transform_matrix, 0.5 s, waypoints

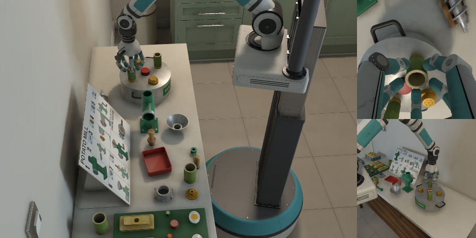R 628 22 176, 0 0 -100, 37 -93 0, 44, tips 0 -31 147, 28 -9 146, 17 24 146, -18 24 147, -28 -9 147. Base. Camera 154 1493 1380, 12 -70 -71, -98 -18 1
matrix: 0.929 0.370 0.001 0.628 0.370 -0.929 0.002 0.022 0.001 -0.002 -1.000 0.176; gripper: 0.044; thumb: 0.000 -0.031 0.147; index: 0.028 -0.009 0.146; middle: 0.017 0.024 0.146; ring: -0.018 0.024 0.147; little: -0.028 -0.009 0.147
base: 0.000 0.000 0.000

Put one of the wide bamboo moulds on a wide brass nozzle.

matrix: 0.892 0.452 0.000 0.525 0.452 -0.892 -0.001 0.054 -0.001 0.001 -1.000 0.209; gripper: 0.071; thumb: 0.000 -0.044 0.147; index: 0.041 -0.014 0.147; middle: 0.025 0.035 0.146; ring: -0.026 0.035 0.147; little: -0.041 -0.014 0.147
